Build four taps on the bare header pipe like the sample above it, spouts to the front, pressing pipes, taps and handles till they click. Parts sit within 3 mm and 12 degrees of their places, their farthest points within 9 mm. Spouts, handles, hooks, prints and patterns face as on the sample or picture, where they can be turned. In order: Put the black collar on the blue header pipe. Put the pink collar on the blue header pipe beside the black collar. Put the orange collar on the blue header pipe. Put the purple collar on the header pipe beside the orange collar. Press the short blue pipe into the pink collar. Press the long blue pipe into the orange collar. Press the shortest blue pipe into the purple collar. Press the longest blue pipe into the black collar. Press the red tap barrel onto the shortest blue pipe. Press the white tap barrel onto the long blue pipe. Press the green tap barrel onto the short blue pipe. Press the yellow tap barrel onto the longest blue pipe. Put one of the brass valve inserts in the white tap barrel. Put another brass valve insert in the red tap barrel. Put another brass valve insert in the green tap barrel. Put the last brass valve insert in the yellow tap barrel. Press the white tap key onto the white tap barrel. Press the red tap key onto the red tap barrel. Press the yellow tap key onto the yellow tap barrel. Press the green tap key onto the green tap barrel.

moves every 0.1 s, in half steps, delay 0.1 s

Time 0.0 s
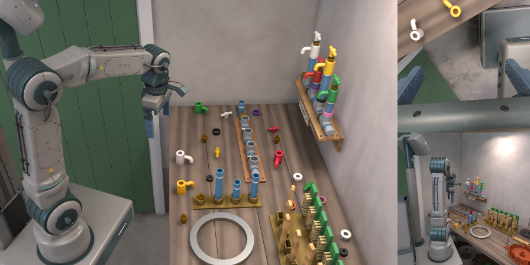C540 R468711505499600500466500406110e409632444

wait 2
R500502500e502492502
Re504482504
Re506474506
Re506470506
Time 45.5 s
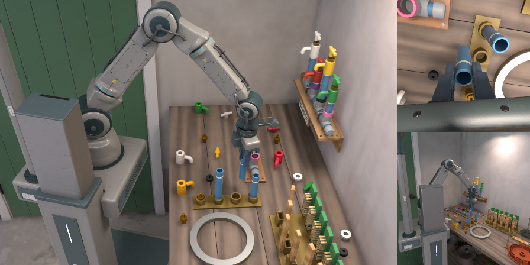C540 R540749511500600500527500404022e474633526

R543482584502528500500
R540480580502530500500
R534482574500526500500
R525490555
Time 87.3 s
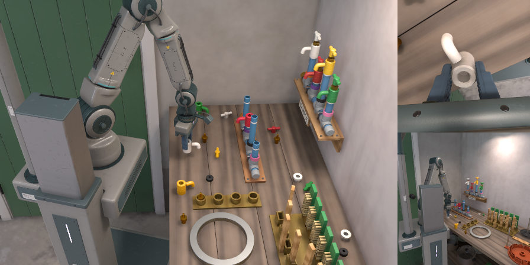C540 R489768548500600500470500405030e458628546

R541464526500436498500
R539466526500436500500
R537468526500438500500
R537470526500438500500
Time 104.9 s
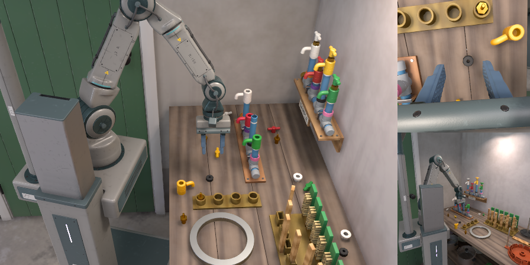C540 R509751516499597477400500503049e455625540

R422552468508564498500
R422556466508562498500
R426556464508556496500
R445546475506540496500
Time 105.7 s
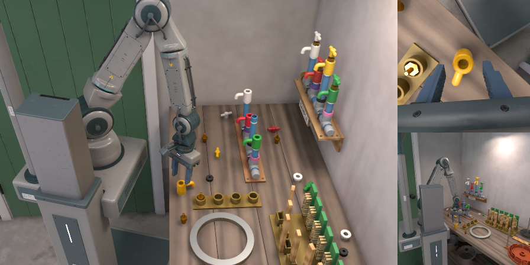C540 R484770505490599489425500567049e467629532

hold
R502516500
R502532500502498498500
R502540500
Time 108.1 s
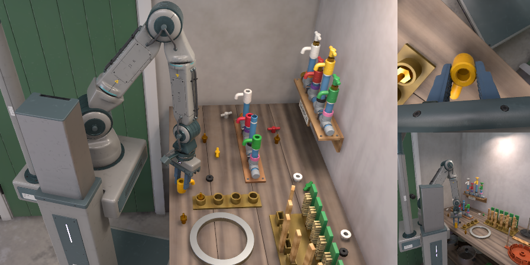C540 R485775505492599490421500561030e471631530

R553434529498440500500e436466527
R558446533498436500500
R562454535500434500500
R560458537500434500500
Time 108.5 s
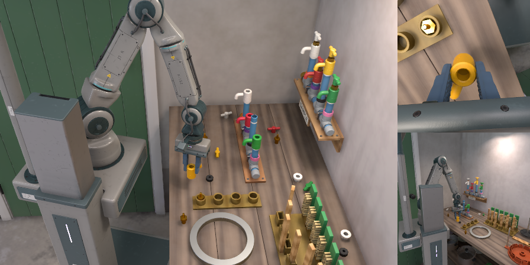C540 R496762512497599487402500520030e460625534

R556460537500436500500
R554460539500436500500
R550460539500436498500
R548460541500436498500
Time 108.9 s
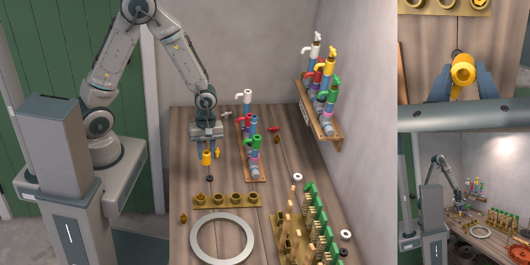C540 R507755519503599487403500477030e456624533

R544458540500436500500
R542456542500436500500
R540456544500436500500
R538456546500436500500
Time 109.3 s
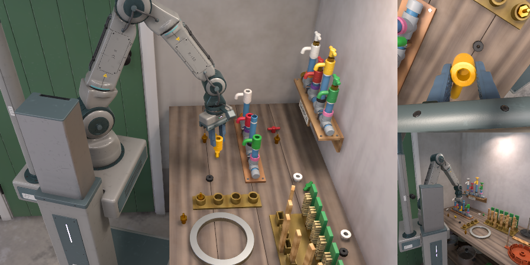C540 R517746527509599490424500435030e453622530

R540458546500436500500
R542458546500434500500
R546460547500434500500
R547462549500436500500
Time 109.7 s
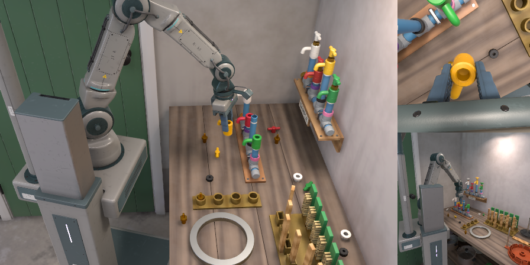C540 R527735538513599496470500405030e453621527

R555466549500436500500
R562470547500436498500
R568476548500436498500e548524493
R570480546500440500500
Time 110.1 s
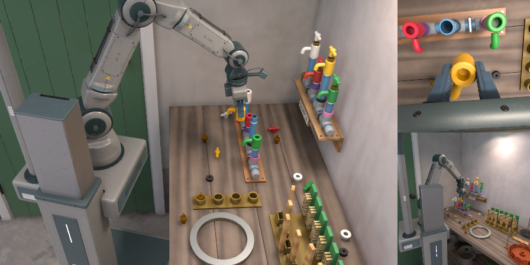C540 R539728549514599503517500401030e460624527

R558490535500456500500
R539498524500472500500
R517500513500486498500
hold
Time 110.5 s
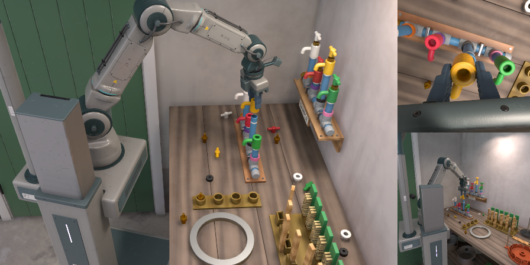C540 R550726556512599506545500411030e468629527

hold
hold
R495512488
R491524475
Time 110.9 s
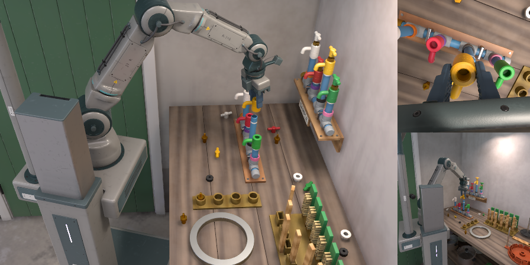C540 R550726556513599507546500411030e468629527

R493528480500502500500
R498526492
R500524502
R500522502
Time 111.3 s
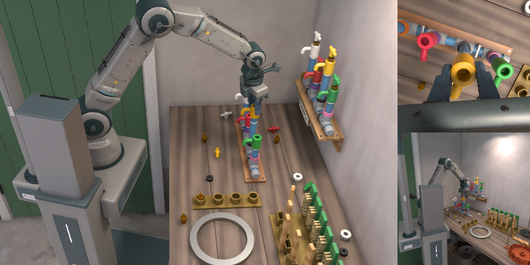C540 R549732552513599506545500411030e469629526

R500524500
R500532500
R500534502
R500536502
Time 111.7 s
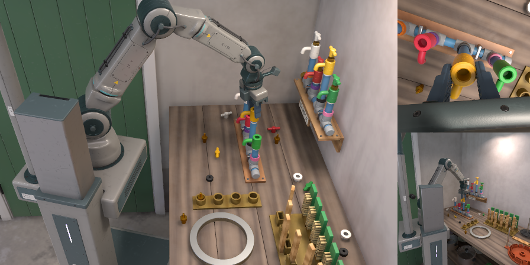C540 R549735552514599507545500411030e470630526

R500538502
R502534502500500504500
hold
hold
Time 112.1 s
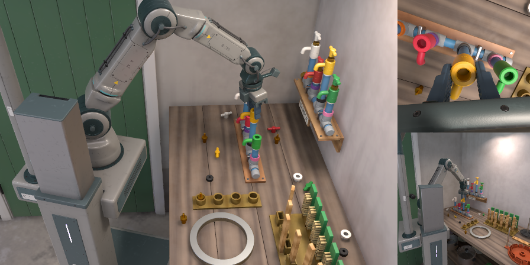C540 R549736552514599507545500411030e471631526

R500516502
R498504502
R498502500
R498500500500500502514
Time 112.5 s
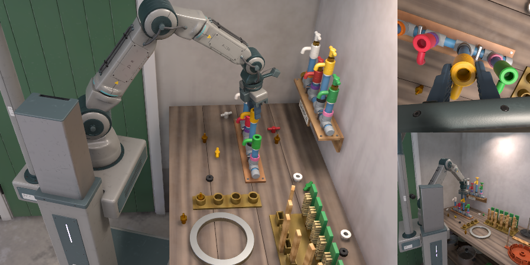C540 R549736552513599507545500411030e470631526

hold
hold
hold
R500498500
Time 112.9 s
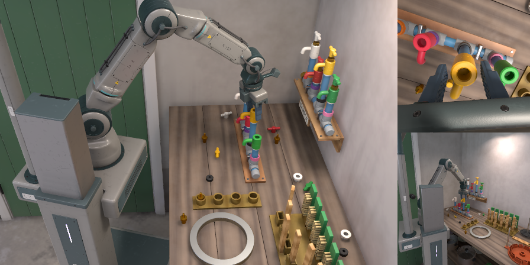C540 R549736552513599506545500411044e471631526

R500486500
R502472500
R504460502
R512460507500498500500
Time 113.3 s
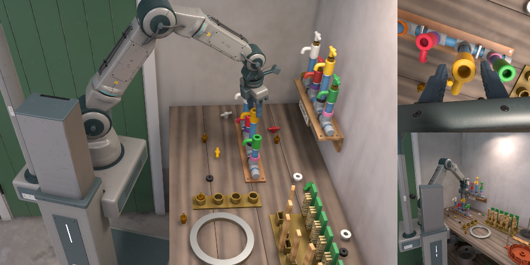C540 R549732552512599507545500411044e469630526

R533482518500494498500
R553510529502488498482
R562538537502480498500
R560554541502472494500
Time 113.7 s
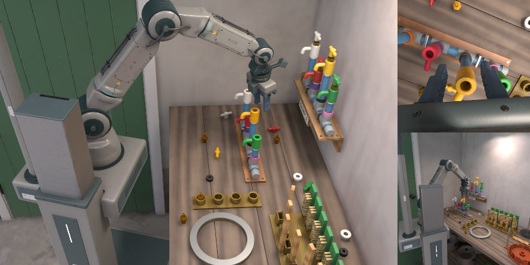C540 R557730557513599508551501414044e473632527

R550560541504466494500
R544560538504464494500
R542560534506466494500
R542560534506466494500
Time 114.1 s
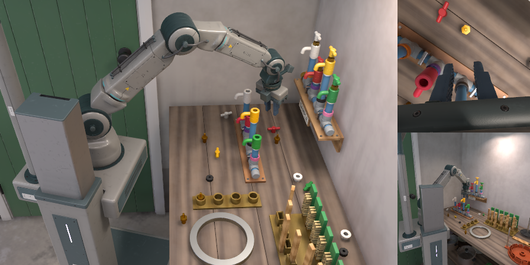C540 R568743565513598514570500429026e485644529

R542564530506466494500
R539570526506468494500
R529580518504472496500
R517582511504478496500
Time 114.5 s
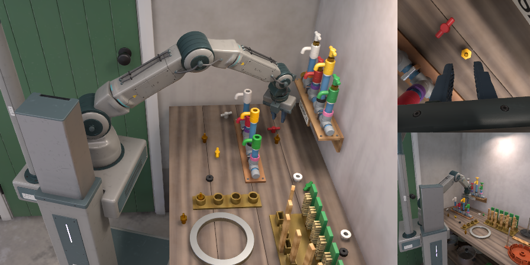C540 R577760571512597522587501450026e498662528

R508566506502488498500
R502540502
R500516502
R500506500
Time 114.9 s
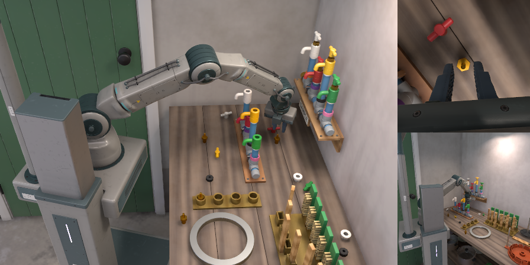C540 R578769573511597523589500455026e502669528

hold
hold
R496510500
R496524500
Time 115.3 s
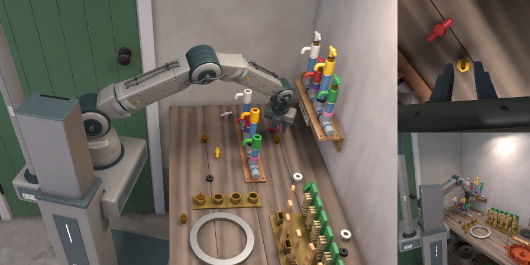C540 R578770573512597523589500455026e502669528

R496532500
R500530500
R498524500
R500518500
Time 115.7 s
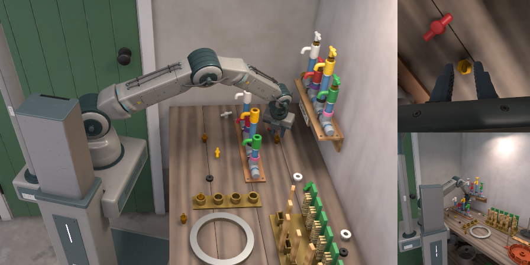C540 R578777572511597523589500455026e503673528

hold
hold
R500500500500500500474
hold
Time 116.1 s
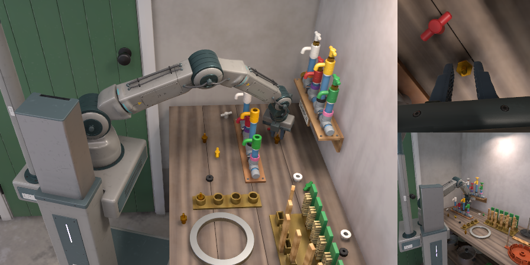C540 R578778572512597523589500455008e504673528

hold
hold
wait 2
R498484500
R496464500
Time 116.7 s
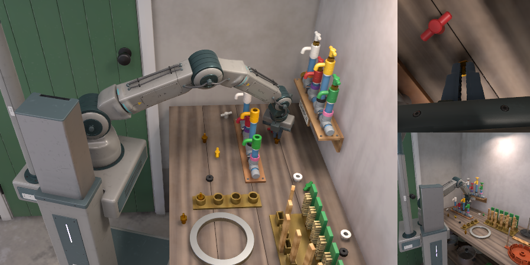C540 R578778572511597523589500455006e504674528

R492434504
R486412507
R481396511500502500500
R481394511500504500500e464436494
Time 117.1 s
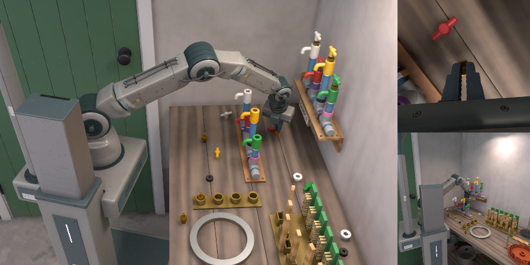C540 R576765573512597523589500455006e500665528

R481400511500516500500
R481408509500530502500
R477416513500536500500
R475424515500536500500
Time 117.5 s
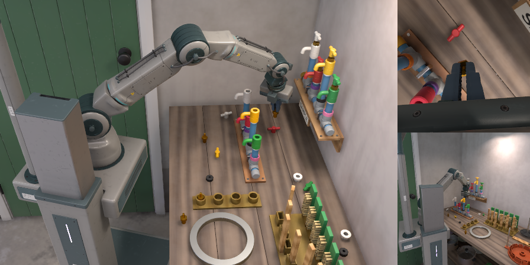C540 R572742576515597521581500441006e488648530

R469436518500536500500
R461448522500536502500
R450466529500536500500
R444478537500536500500
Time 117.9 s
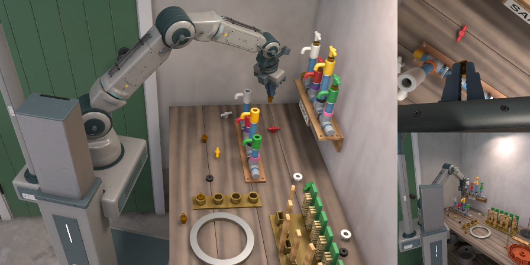C540 R564729580520597516562500422006e478638535

R442470539500536500500
R446454537500534500500
R452444531500524500500
R462450528500514502500
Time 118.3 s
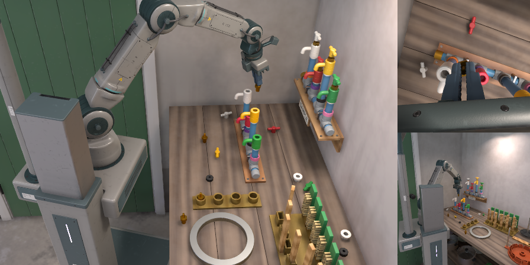C540 R554723587524596511543500410006e469633541

R475484523
R483522517500502500500
R489540509
R496536504
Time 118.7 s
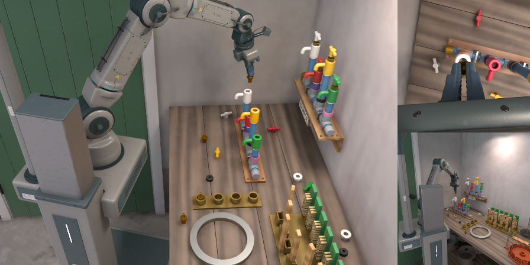C540 R547720592524597510536500407006e464631544

R500520500
R500508498
hold
hold
